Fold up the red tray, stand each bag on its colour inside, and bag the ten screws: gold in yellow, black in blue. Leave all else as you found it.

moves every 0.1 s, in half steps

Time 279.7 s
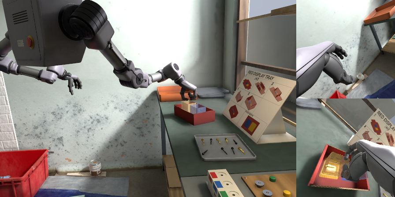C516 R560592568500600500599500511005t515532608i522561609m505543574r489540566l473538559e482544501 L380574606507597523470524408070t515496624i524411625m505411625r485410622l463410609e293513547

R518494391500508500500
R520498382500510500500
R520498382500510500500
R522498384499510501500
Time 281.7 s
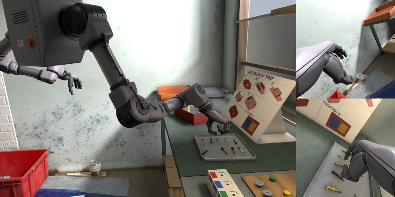C516 R576607475500600500599500486005t515532608i522561609m505544574r489540566l473538559e489559424 L380574606507597523470524408070t515496624i524411625m505411625r485410622l463410609e293513547

R500542497
R499544499
R499530499
R501516499
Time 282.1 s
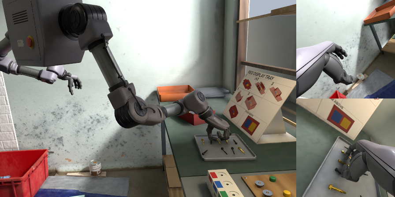C516 R576615475500600500599500486005t515532608i522561609m505544574r489540566l473538559e487561426 L380574606507597523470524408070t515496624i524411625m505411625r485410622l463410609e293513547

hold
hold
Rt500501501i500499501
Rt500505501i499496501
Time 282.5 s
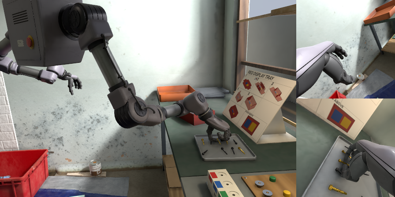C516 R576616475500600500599500486005t515532608i522560609m505544574r489540566l473538559e487561427 L380574606507597523470524408070t515496624i524411625m505411625r485410622l463410609e293513547

Rt500505500
Rt500504500i499495500
R500500500t500503500i499494500
Rt500503500i499494500
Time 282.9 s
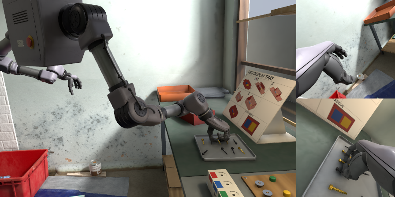C516 R576616474500600500599500486000t515537609i521554610m505544574r489540566l473538559e487561427 L380574606507597523470524408070t515496624i524411625m505411625r485410622l463410609e293513547

Rt500504499
Rt501501498i500498498
Rt501504497i500496496m500500498r500500498l500500499
Rt501503498m500500497r500500497l500500497
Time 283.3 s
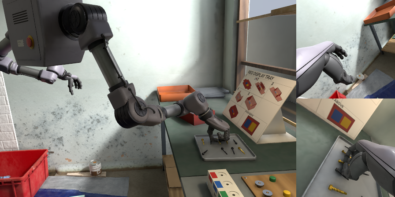C516 R576616474500600500599500486000t515538608i521552610m505544574r489540565l473538559e487561427 L380574606507597523470524408070t515496624i524411625m505411625r485410622l463410609e293513547

Rt501505498i500495497m500500497r500500497
R500492500m500500497r500500497l500500498
R500482500t501506498i499494497m500500497r500500497l500500498
R500468500t502507497i500493496m500500497r500500497l500500498
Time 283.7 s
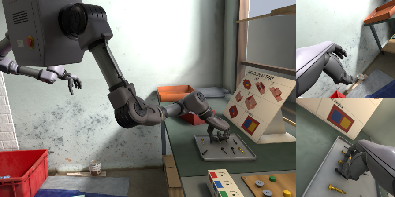C516 R576614474500600500599500486000t515538608i521552610m505544570r489540561l473538556e488560426 L380574606507597523470524408070t515496624i524411625m505411625r485410622l463410609e293513547

R500460500
R500472500m500500497r500501497l500501498
hold
Rm500500497r500501498l500501498
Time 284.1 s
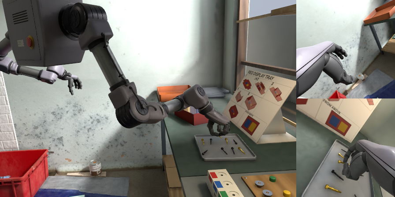C516 R576609474500600500599500486000t515538608i521551610m505544566r488541558l473538553e489559424 L380574606507597523470524408070t515496624i524411625m505411625r485410622l463410609e293513547

hold
R500496506m500501498r500501499l500501498
R495480542500496500500
R486462582500492500500
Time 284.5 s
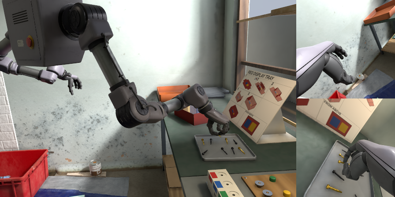C516 R576607477500600500599500487000t515538608i521551610m505545564r488542557l472539551e489560427 L380574606507597523470524408070t515496624i524411625m505411625r485410622l463410609e293513547

R481452608500492500500
R480450609500492500500
R481450605500492500500
R481452605500492500500
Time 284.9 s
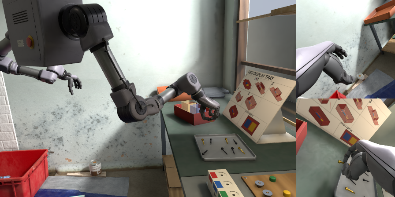C516 R572597499500600500600500493000t515538608i521551610m505545564r488542556l472540551e486564447 L380574606507597523470524408070t515496624i524411625m505411625r485410622l463410609e293513547

R482458609500492500500
R482468609500492500500
R481480610500490500500
R480492612500490500500
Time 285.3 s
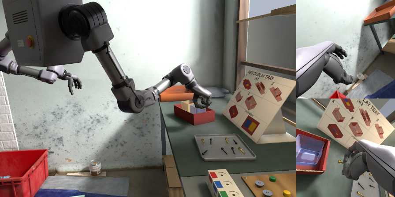C516 R568590522500600500600500499000t515538608i521551610m505545564r488542556l472540551e483561470 L380574606507597523470524408070t515496624i524411625m505411625r485410622l463410609e293513547

R480500615500492500500
R478502616500492500500
R480502618500490500500
R480502615501490499500
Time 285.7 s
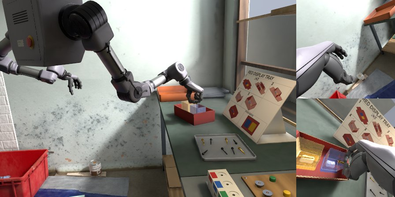C516 R564590546500600499600500506000t515538608i521551610m505545564r488542556l472540551e481554488 L380574606507597523470524408070t515496624i524411625m505411625r485410622l463410609e293513547

R480502618501490499500
R480504612501492499500t501505498i499495497m500500499l500501500
R485514589501494501500t501502499i500498499l500501500
R489526559501496501500t500499500i500501500m500500501l500499500
